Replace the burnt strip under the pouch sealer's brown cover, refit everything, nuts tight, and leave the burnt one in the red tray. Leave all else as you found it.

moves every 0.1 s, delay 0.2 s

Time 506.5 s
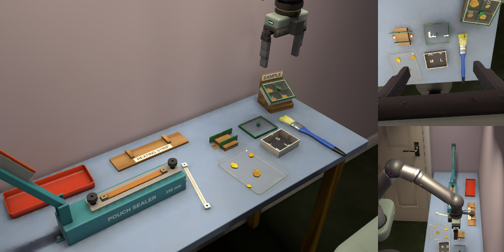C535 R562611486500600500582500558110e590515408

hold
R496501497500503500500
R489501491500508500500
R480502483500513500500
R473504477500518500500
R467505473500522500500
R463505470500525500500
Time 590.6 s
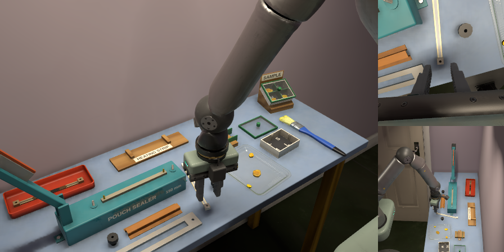C535 R512661408499600502594500535033e554523389

R499505500499500500496
R498511500498500500493
R499515500498500499500
R499515500498500499500
R499514500
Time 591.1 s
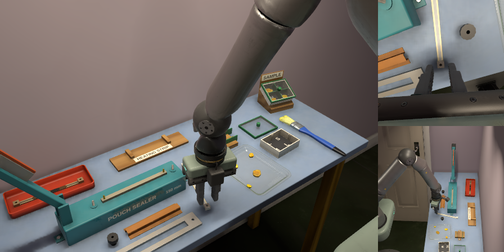C535 R511665408500600500594500535026e552526391

R500511500
R500506499
R500502500
hold
R500501500500500500492
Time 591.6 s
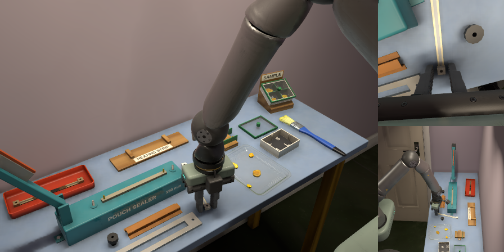C535 R511670408501600498594500535026e549531394

hold
R500501500500500500493
hold
R500501500500500500495
hold
hold
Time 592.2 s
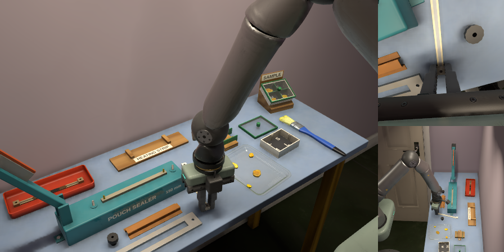C535 R511670408500600498594500535013e549531394

hold
R500492500
R500481500
R499468501500498500500
R497461502500494500500
R493465504500486500500
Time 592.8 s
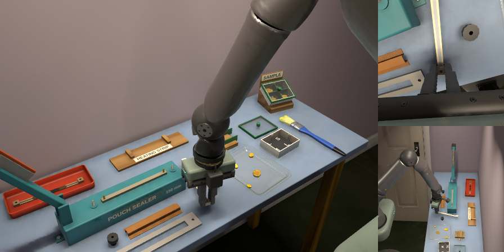C535 R511665408500600498594500535013e551528393

R489474506500479500500
R488484507500476500500
R488490507500475500500
R487495507500475500500
R487497508500475501500
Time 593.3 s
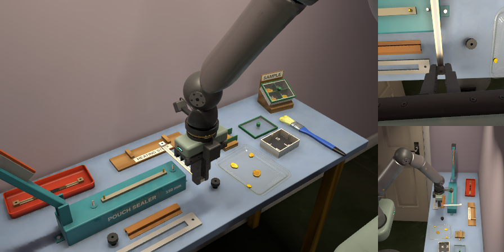C535 R506650411501600499577500564013e560521392

R488499508500475501500e502508515
R488500507500476501500
R488500507500476500500
R487499507500475500500
R487500508500475501500
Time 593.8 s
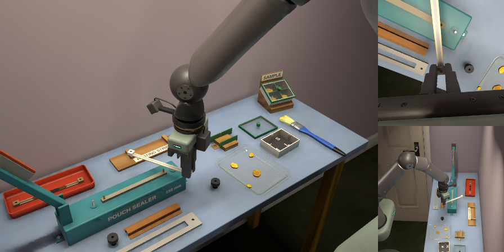C535 R500649415500600499543501590013e560524399

R487500507500475501500
R488501507501476500500
R488500507501476501500
R488500507500475501500
R488500507500475500500
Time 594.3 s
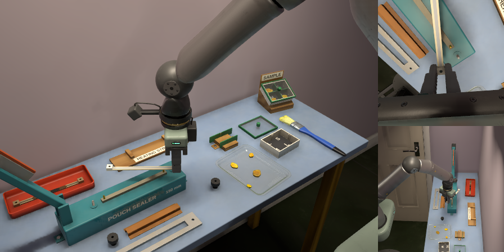C535 R492649419500600500491500600013e559529405

R488501507500476500500
R489502507500478501500
R492507505500484501500
R494511503501490500500
R497508502501495500500
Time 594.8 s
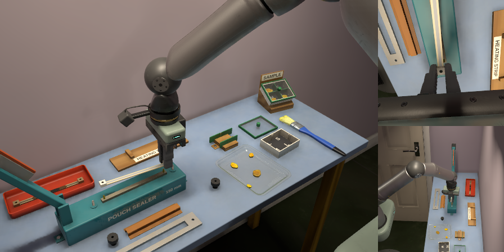C535 R487649423500600499452500588013e558535411

hold
hold
hold
R499501499
R499502498501500501500
hold
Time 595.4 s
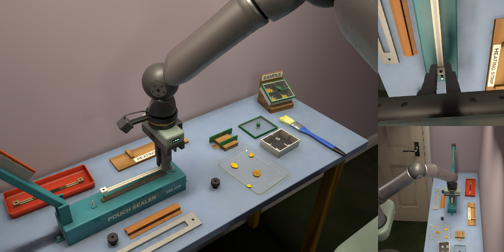C535 R485652424500600500443500583013e556538413

hold
hold
R499501500500499500500
R499502501
hold
hold
